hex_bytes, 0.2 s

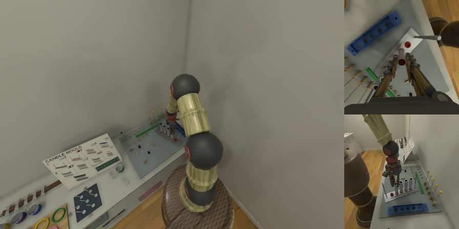R 0 902 571, 1 100 0, 14 0 -99, 25. Base. Camera 1057, 0 76 65, 100 0 0

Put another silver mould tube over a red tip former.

7FF7FB7F97F97FE81CB9C800800800
